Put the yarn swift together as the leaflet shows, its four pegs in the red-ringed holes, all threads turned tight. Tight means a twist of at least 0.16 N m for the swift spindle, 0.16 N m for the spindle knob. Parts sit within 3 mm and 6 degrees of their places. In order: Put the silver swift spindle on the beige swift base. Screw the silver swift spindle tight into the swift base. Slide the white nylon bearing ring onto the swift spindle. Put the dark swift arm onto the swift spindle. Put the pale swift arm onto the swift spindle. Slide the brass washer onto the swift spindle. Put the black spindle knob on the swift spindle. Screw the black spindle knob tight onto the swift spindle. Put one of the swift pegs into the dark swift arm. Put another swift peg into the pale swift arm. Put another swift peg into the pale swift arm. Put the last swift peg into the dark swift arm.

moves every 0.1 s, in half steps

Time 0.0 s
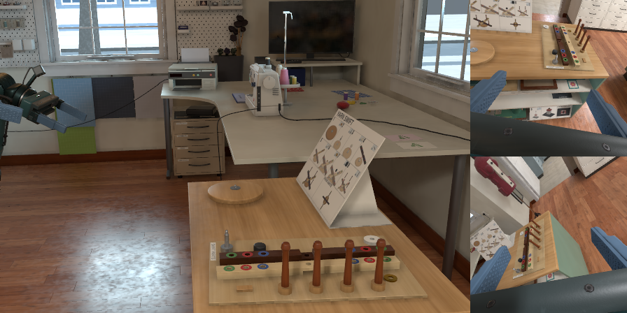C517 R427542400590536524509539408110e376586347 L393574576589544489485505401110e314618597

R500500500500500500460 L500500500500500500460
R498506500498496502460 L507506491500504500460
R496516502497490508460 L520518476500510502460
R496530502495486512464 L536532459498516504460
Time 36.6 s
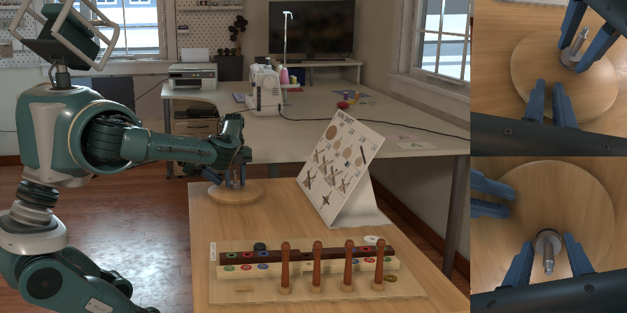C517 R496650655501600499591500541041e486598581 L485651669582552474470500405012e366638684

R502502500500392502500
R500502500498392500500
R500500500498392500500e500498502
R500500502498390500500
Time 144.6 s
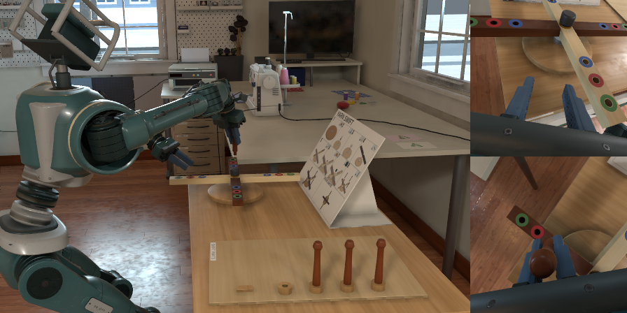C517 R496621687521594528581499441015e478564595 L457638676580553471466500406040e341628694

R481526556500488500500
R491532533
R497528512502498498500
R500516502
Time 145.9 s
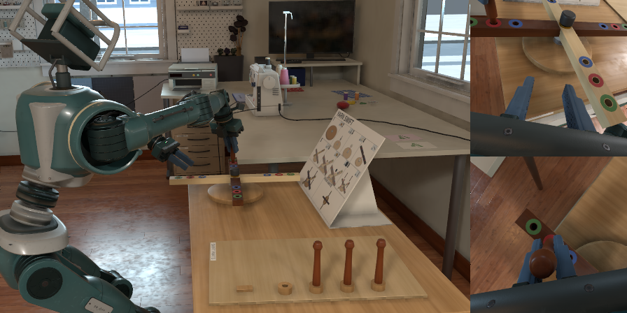C517 R495631693521593529583499444015e470573603 L457638676580553471466500406040e341628694

R502506502
R500506502
R498506500
R498506500
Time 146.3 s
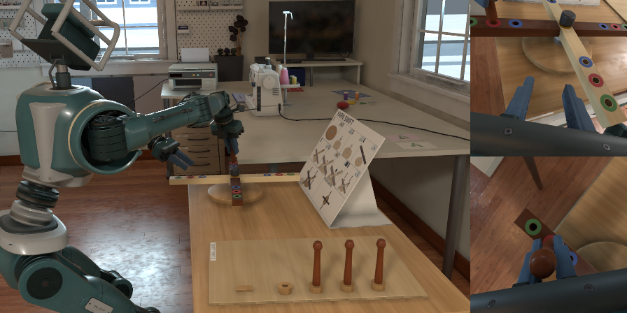C517 R495632693521593529583499444015e470574604 L457638676580553471466500406040e341628694

R498506500
R500506498
R500506498
R502506500
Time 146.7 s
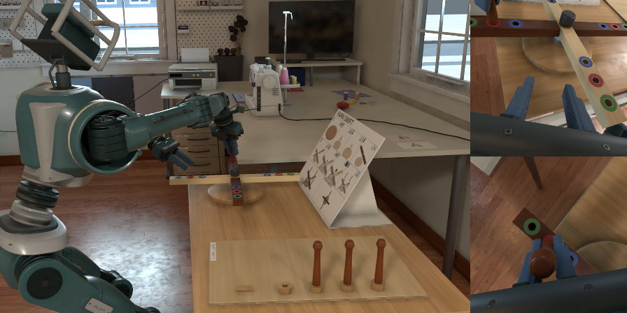C517 R495633693521593529583499444015e470574603 L457638676580553471466500406040e341628694

R502506502
hold
hold
hold
R498500500500500500523
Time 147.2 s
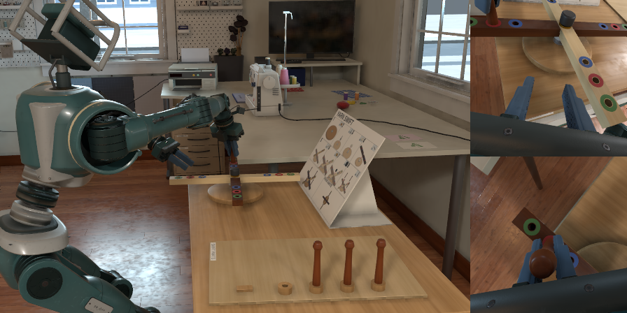C517 R495634693521593529583499444015e470575604 L457638676580553471466500406040e341628694

hold
hold
hold
hold
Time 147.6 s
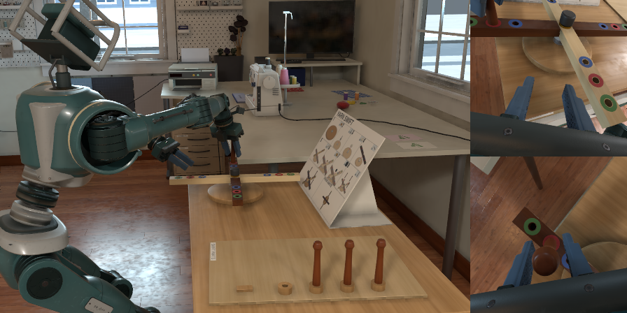C517 R495634693521593529583499444038e470575604 L457638676580553471466500406040e341628694

hold
R500488498
R500468498
R495456484500500500504
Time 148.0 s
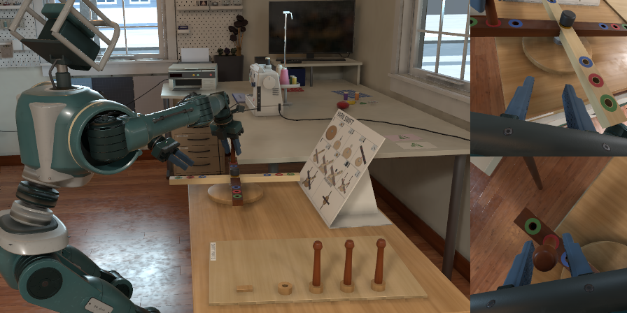C517 R495632693521593529583499444038e470573603 L457638676580553471466500406040e341628694

R486462457
R478474432
R472488414
R467500405e553456415
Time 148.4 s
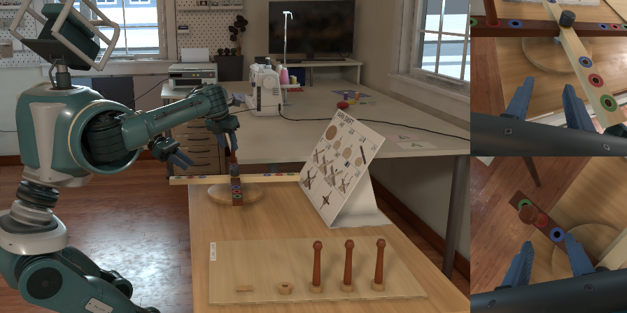C517 R491625680521593530583499444042e482564590 L457638676580553471465500406040e341628694

R465504399
R465504399
R469504396
R473506396
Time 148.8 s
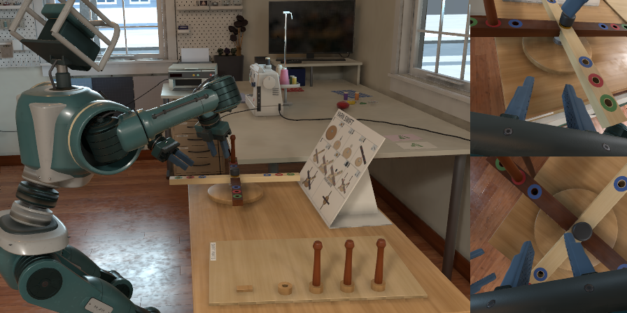C517 R483625659521593530583499444042e490556572 L457638676580553471465500406040e341628695

R479506395
R486506393500502502500
R498504392500508500500e514488408
R506504393498514500500e508490409
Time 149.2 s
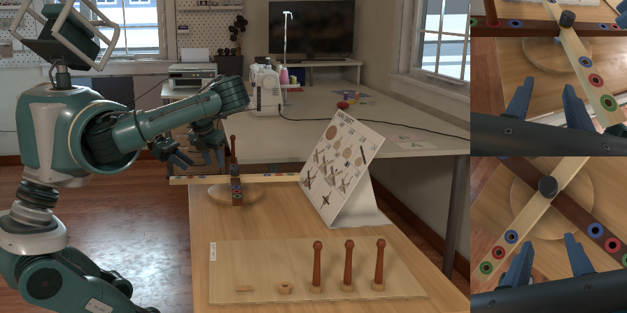C517 R481626636522593530581500442042e494554552 L457638676580553471465500406040e341628694

R515504394498524500500e504498409
R523504394500532500500e500506406
R531504395500534500500e495510402
R539504396500534500500e489514399
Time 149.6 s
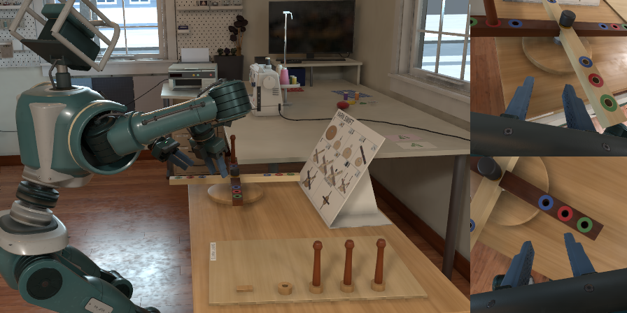C517 R485627613527593525568500427042e494554532 L457638676580553471465500406040e341628694

R545504398500534500500e481520399
R547504397500532498500
R547504399500532498500
R547504401498532500500
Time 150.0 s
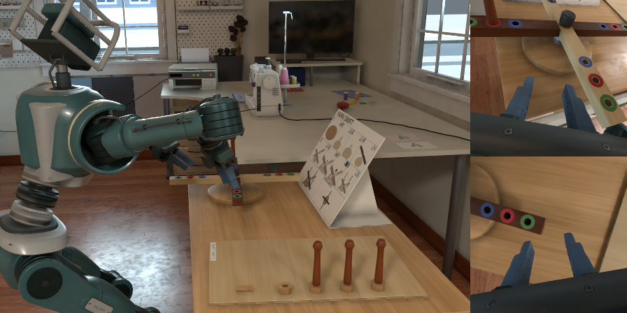C517 R494627592533592519548500413042e489561509 L457638676580553471465500406040e340628694

R547504399498532500500
R547504399500532498500
R545504400500534498500
R547502399500534498500
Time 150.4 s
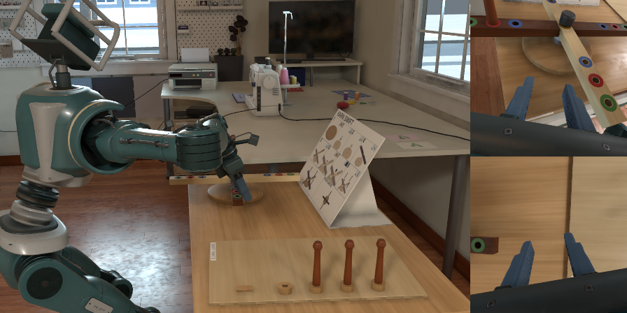C517 R504628570537592510526500404042e478572490 L457638676580553471465500406040e340628694

R547502399498532498500
R547502397498532498500
R545504400500532498500
R545504400500532498500
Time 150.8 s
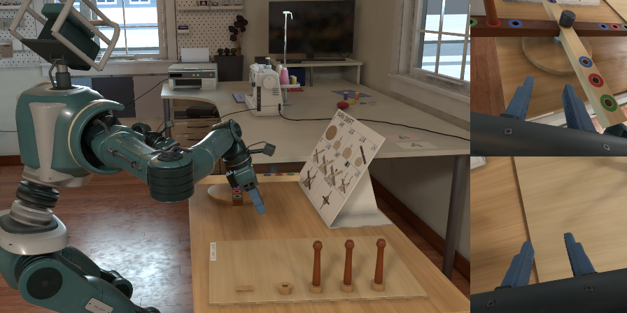C517 R514628549539592501503500400042e464582479 L457638676580553471466500406040e340628694

R545504400498532500500e456536476
R545502400498532500500e462530481
R543502402500532498500e467522485
R543502400498530498500e471514487
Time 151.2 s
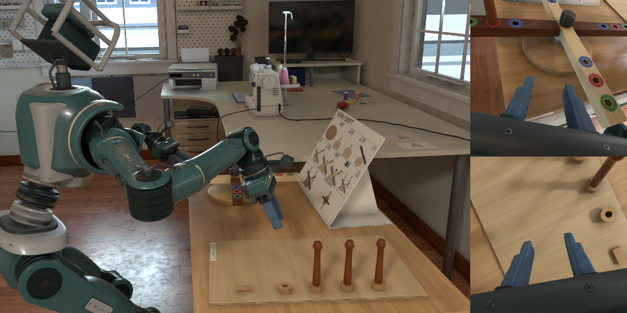C517 R524629527539592492479500402042e455588474 L457638676580553471466500406040e341628694

R544502404498522498500e477514492
R542502410500514498500e479516494
R535502423500508500500
R529502437
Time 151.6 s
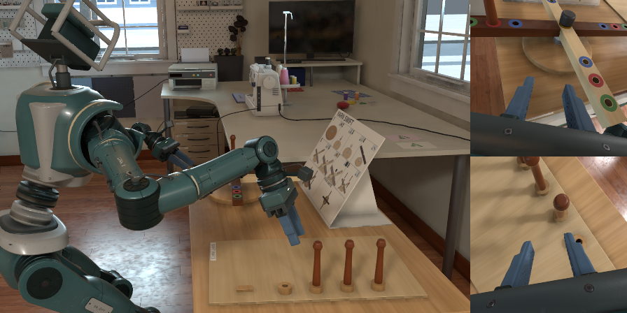C517 R532630508538592487467500405042e451591473 L457638676580553471466500406040e340628694

R520502456
R513500471
R507500485
hold
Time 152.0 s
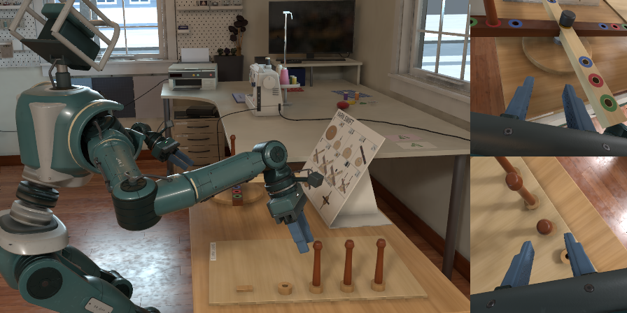C517 R536630501538592486467499405042e450591473 L457638676580553471466500406040e341628694

hold
hold
hold
R508516499
R516534497
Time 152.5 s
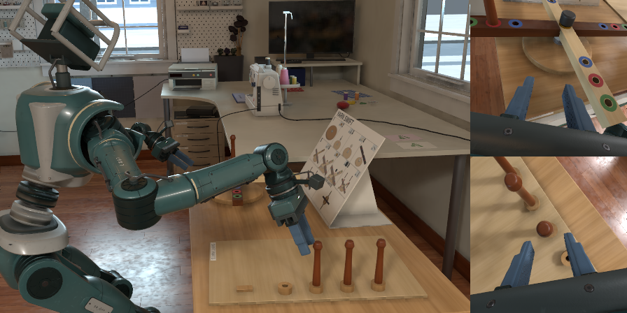C517 R537632501538592486467499406042e450591473 L457638676580553471466500406040e341628694

R520546494
R520548494e510502505
R518542494
R516532497
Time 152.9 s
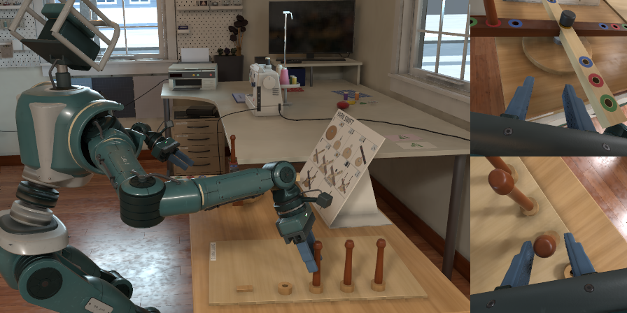C517 R541642500538592486467499406042e453590474 L457638676580553471466500406040e341628694

R510524497
R508518497
R504510498
hold
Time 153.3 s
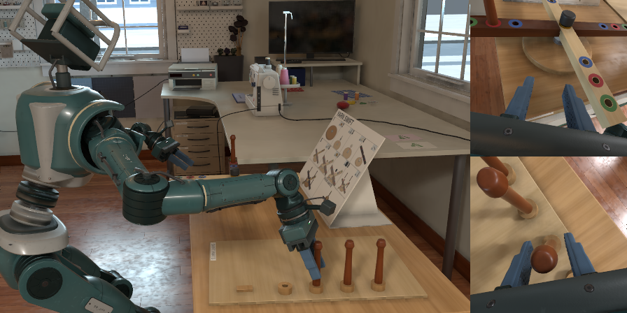C517 R542645499538592486467499406042e454589474 L457638676580553471466500406040e341628694

R500500500
R500500500500500500460
R500500500500500500460
R500500500500500500460
hold
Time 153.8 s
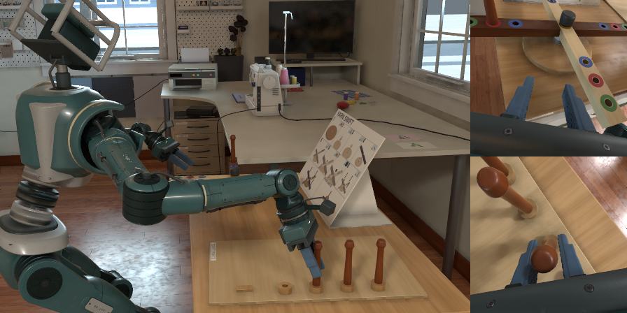C517 R542645499538592486467499406026e454589474 L457638676580553471466500406040e341628694

hold
hold
hold
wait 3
R500478500
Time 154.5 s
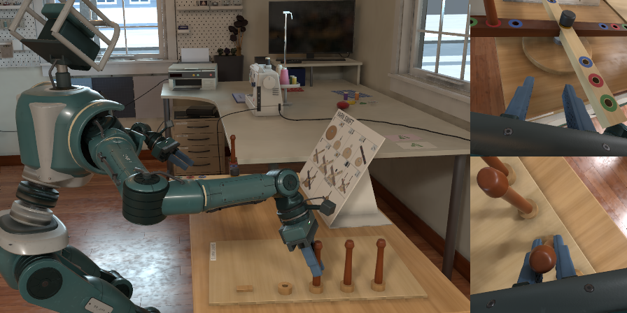C517 R542645499538592486467500406015e454589474 L457638676580553471466500406040e341628694

R498454504
R498438526500496500500
R499438552500490500500
R497456583500484500500
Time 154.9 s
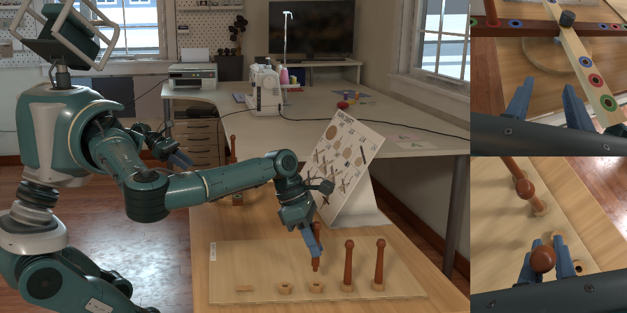C517 R542633505538592488471500404015e456588475 L457638676580553471466500406040e341628694

R497478601500482500500
R496490611500480500500
R496492613500480500500
R494492613500480500500
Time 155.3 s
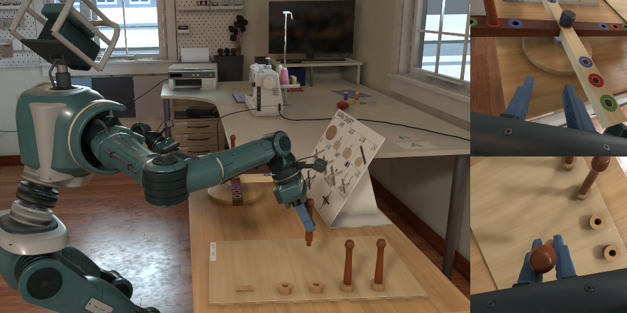C517 R541630527540591493484499401015e465581479 L457638676580553471466500406040e341628694

R494490613500480500500
R496490613502480500500
R496490613502480500500e551458552
R496490613500478500500e551456558
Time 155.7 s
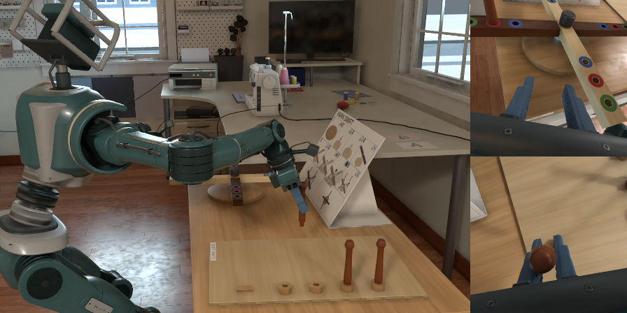C517 R540628552540592499499499400015e477573490 L457638676580553471466500406040e341628694

R496490611500480500500e550458566
R494492611500480500500e546462570
R494490613502480498500e543466576
R494490613502480500500e537468577
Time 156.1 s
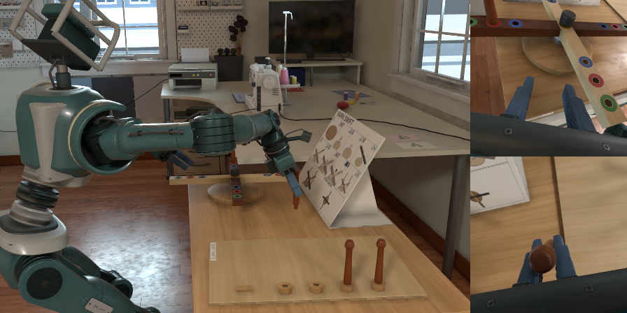C517 R539626573540591504512499401015e487565505 L457638676580553471466500406040e341628694

R494490613500480500500
R494490611500480500500
R494490611502480500500
R494490613502478500500
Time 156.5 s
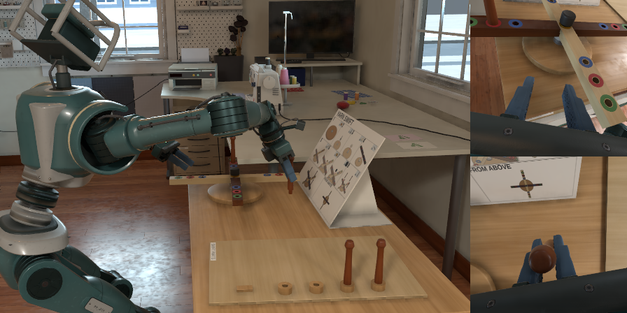C517 R538625597539592510526499404015e494560523 L457638676580553471466500406040e341628695

R494492613500478500500
R492490613500480500500e508490594
R494490611502480498500e504494594
R494490609500480498500e498500593
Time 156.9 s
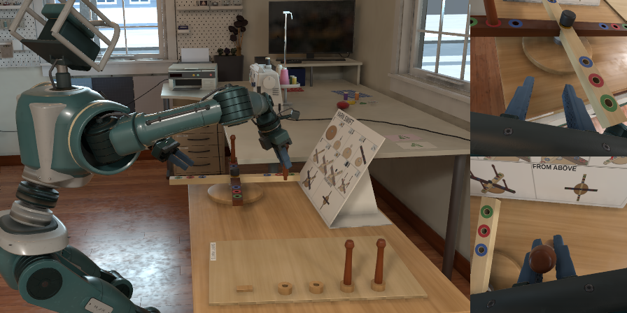C517 R536622624537592517543499410015e496558544 L457638676580553471466500406040e341628695

R494492609500480500500e492504593
R492492611500480500500
R494494607502480500500
R494508589502484500500
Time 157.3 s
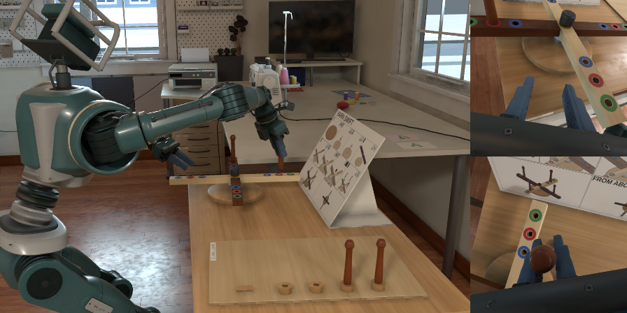C517 R535621648533592522556499417015e494561565 L457638676580553471466500406040e341628694

R498524566502488498500
R499530538500492498500
R501528514
R500518502
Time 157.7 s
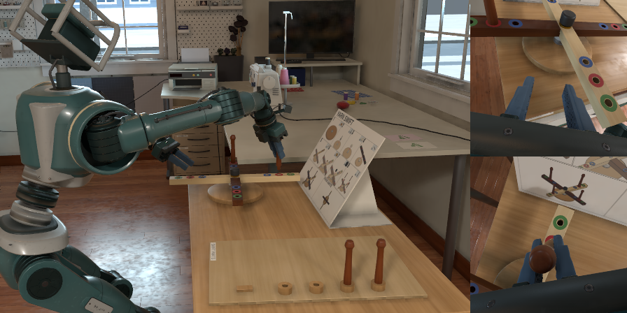C517 R534626657532592524561499421015e492566574 L457638676580553471466500406040e341628694

hold
hold
hold
R502506500
